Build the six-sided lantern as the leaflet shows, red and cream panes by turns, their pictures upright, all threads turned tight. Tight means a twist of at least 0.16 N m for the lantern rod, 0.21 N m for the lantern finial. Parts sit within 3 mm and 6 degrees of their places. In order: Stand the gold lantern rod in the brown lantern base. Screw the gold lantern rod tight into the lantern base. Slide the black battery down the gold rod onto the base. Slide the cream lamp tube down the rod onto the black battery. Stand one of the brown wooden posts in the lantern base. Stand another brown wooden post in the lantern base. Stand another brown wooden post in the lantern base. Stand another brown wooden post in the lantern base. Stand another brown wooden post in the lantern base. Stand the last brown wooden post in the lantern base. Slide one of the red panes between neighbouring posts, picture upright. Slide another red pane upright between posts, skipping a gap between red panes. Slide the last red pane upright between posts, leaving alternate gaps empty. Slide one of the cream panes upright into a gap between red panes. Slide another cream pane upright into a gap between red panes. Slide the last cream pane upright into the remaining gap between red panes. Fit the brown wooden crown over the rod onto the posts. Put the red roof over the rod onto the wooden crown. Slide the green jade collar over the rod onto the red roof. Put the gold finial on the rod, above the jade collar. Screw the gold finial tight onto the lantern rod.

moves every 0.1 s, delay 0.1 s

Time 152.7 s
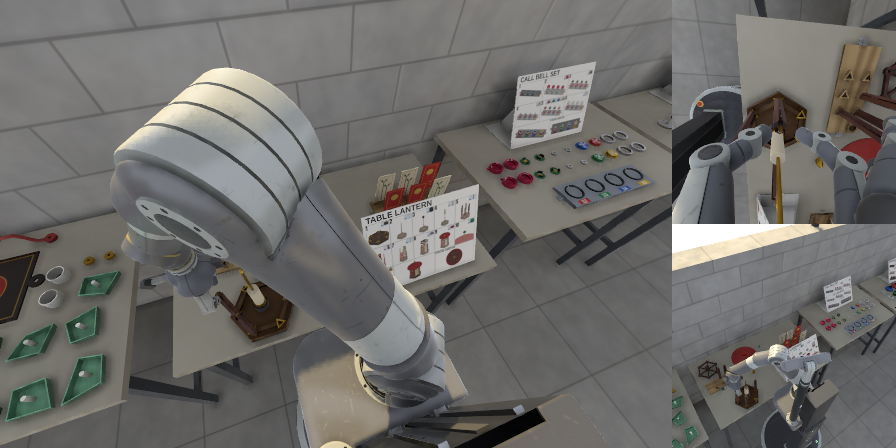C554 R419673323498600507467493594031t500471675i530624657m500526678r470624657e483536287

R488470531
R482479541500501500500
R479487547
R478494551
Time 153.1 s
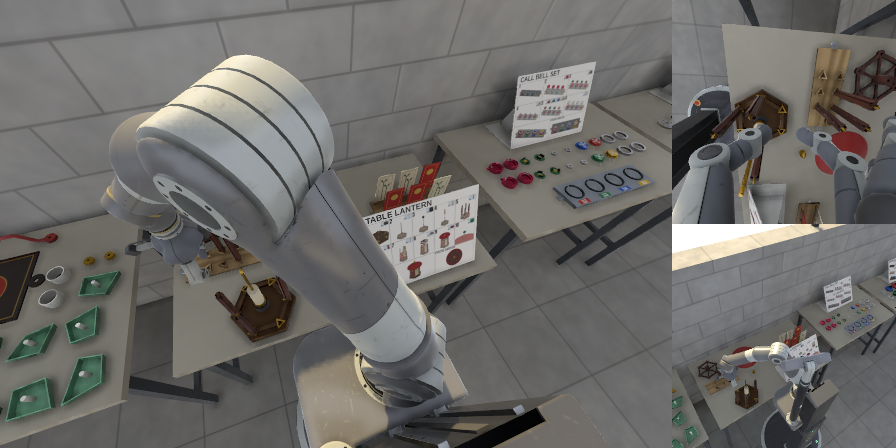C554 R412661338498600507467493594032t500471675i530624657m500527678r470625657e484536290

R478500552
R478503551
R478504551
R479508550
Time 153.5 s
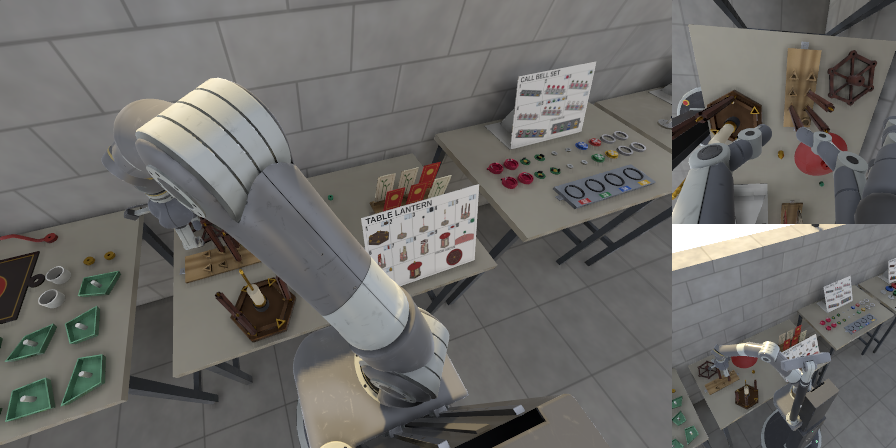C554 R402661360499600506467494594032t500471675i530624657m500527678r470625657e474545301

R480512548
R484517538501501502500
R489521527
R494519514501500501500
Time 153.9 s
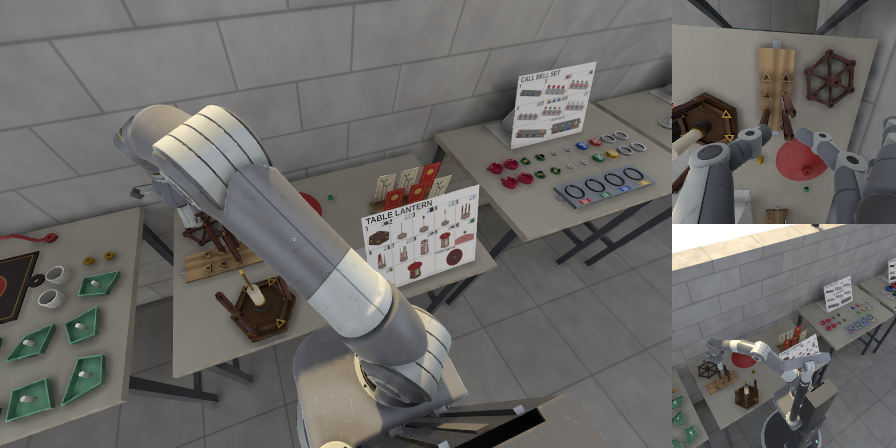C554 R394667379498600506468494595032t500471675i530624657m500527678r470625657e465558314

R497515505
R498510500
R500506499
hold
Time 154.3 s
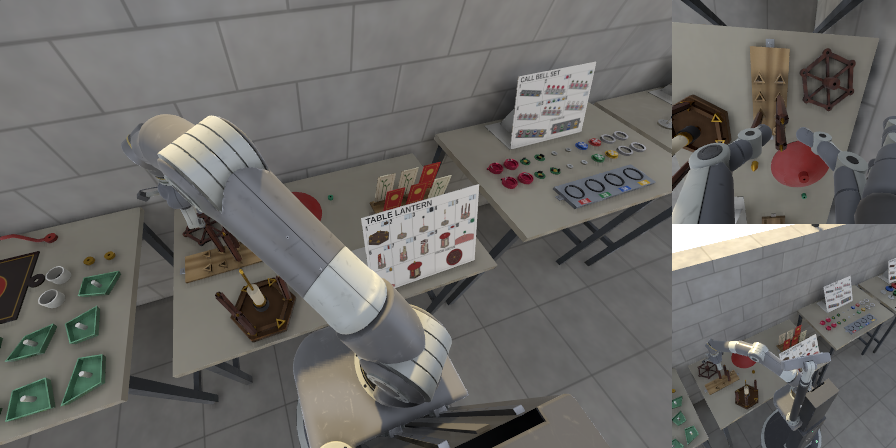C554 R393673382498600507468493594032t500471675i530624657m500527678r470625657e462564318

R500501499
hold
hold
hold
R500508500
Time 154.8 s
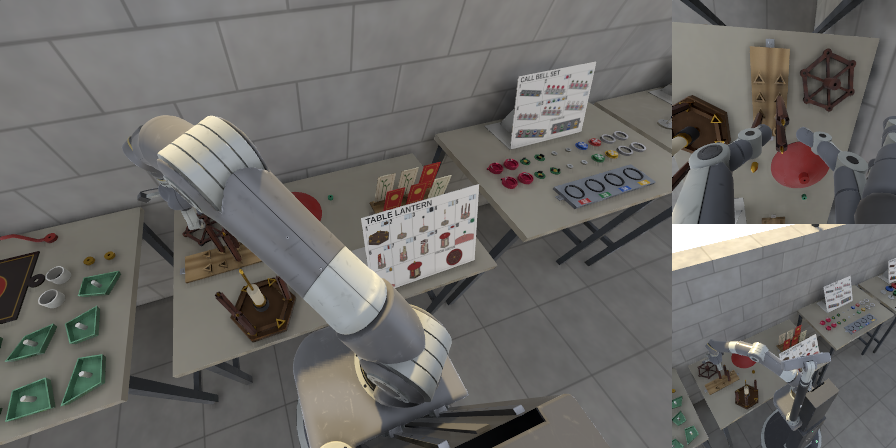C554 R393674382498600507468493594032t500471675i530624657m500527678r470625657e462564317

R500517500
R500522501
R500522500
R500517500
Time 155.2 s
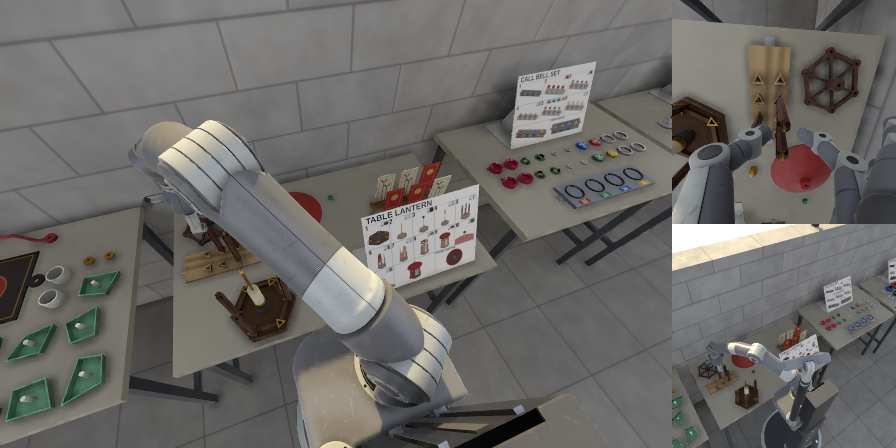C554 R393680382498600507468493594032t500471675i530624657m500527678r470625657e460567319

R500511500t500503500m500496500
R500508500t500511500m500488500
R500505500
R500502500t500501500m500498499
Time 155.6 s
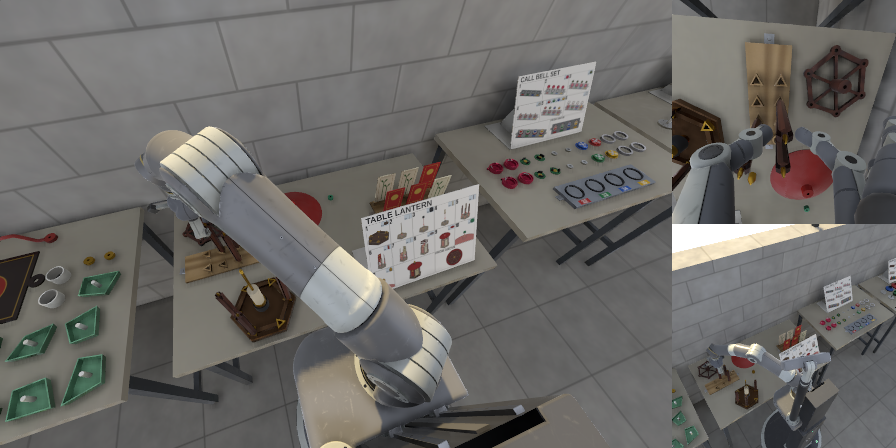C554 R392686382498600507468493594026t500474675i530624657m500523678r470625657e459569320

Rt500505498i500497503m500490496r500496504
Rt500511495i500493506m500480491r500493506
Rt500516494m500475489r500493506
Ri500492506r500492506
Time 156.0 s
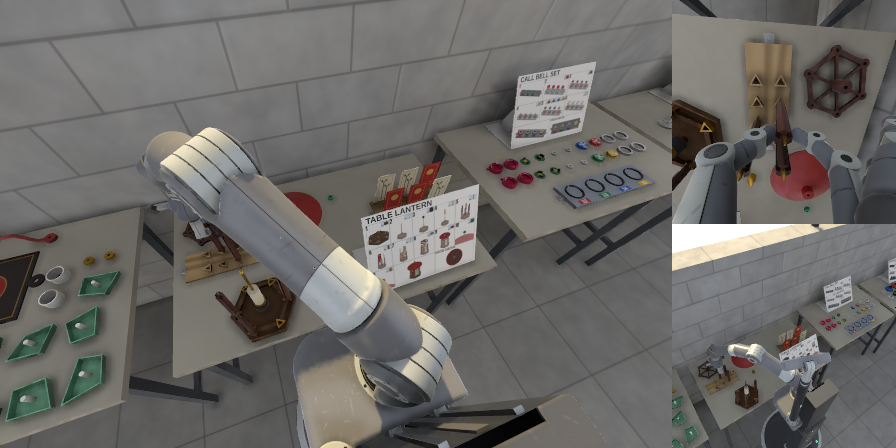C554 R392687382498600507468493594017t500478675i530622660m500518677r470622659e459570320

Rt500516494i500492506r500492506
Ri500492506r500492506
Ri500492505m500476490r500492505
R500497500i500492505r500492505
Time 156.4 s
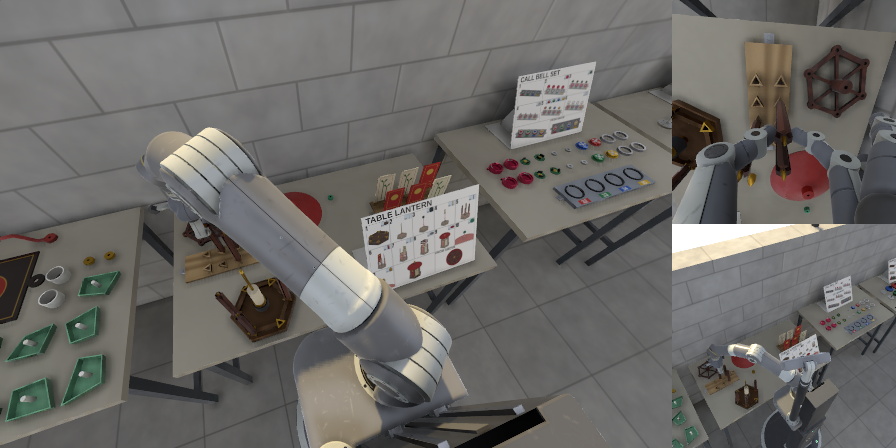C554 R392687382498600507468493594016t500479675i530612667m500518677r470612667e459570320

R500487500i500492505r500492505
R501476500i500492505r500492505
R502467497500501500500r500492504
R502464491500503500500
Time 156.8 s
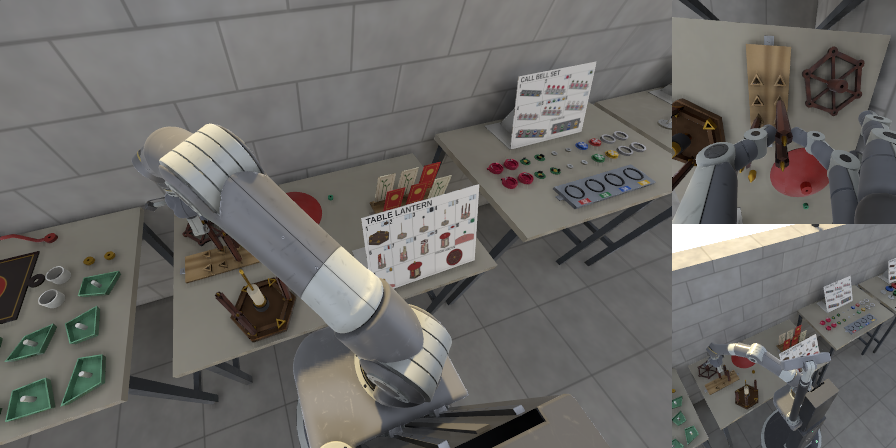C554 R393682382497600507468493594016t500479675i530603673m500518677r470603673e460567319

R504468480500507500500
R507475469500511500500r500496501
R510484457500515499500
R513492449499519499500
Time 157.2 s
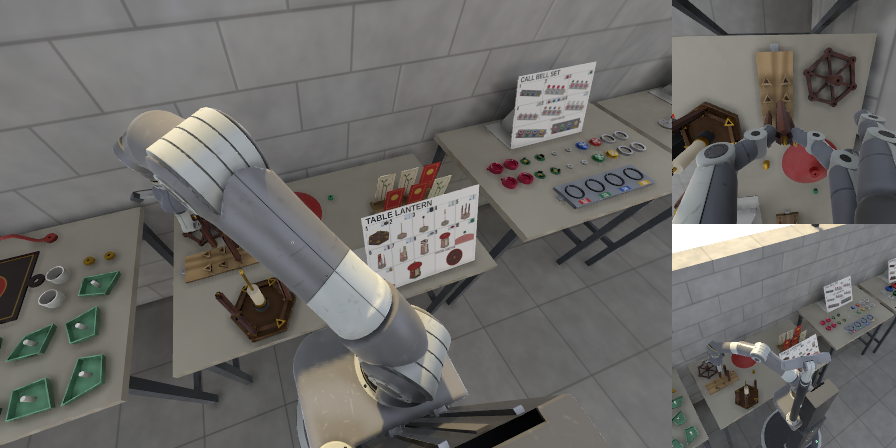C554 R394668373497600508478492597016t500479675i530599675m500518677r470597675e465556310

R517497447499521499500
R523500451499522499500
R531501463499522499500e515481472
R537502476499522500500
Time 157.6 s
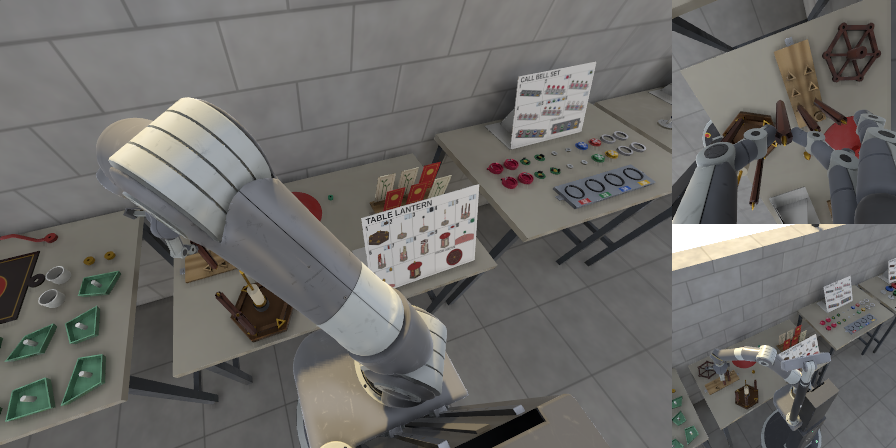C554 R402666351500600507509493599016t500479675i530599675m500518677r470594676e471546296

R546502489499522500500
R553502500499522499500
R556504507499521499500
R554508510500519499500
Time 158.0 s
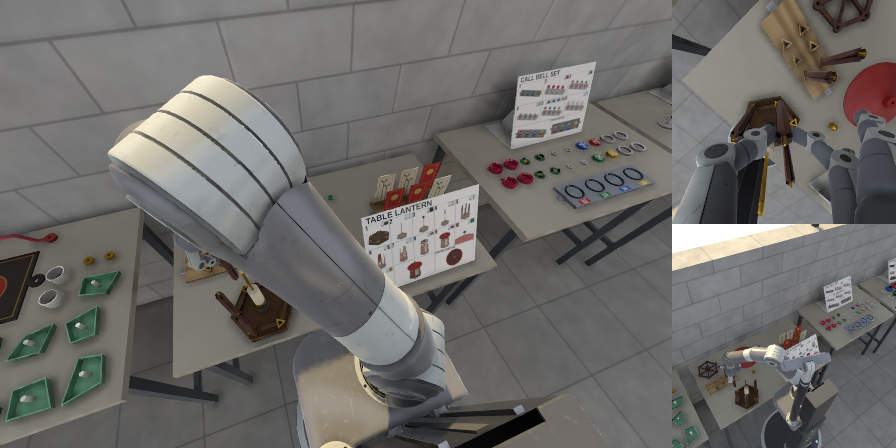C554 R422667345502600506543493590016t500479675i530599675m500518677r470594676e480538289

R544514509500515499500
R532518507500511499500
R518519504500507499500
R507517501
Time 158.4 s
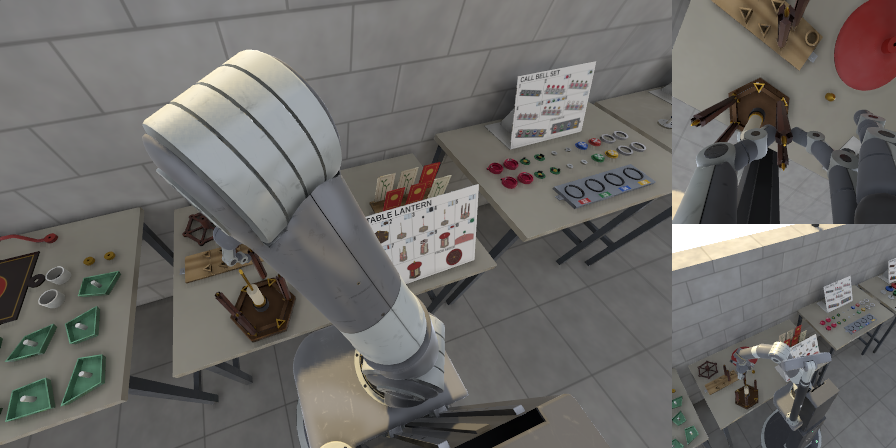C554 R442672349504600505563494577016t500479675i530599675m500518677r470594676e485535290

R502511500
R500506500500500500500
hold
hold
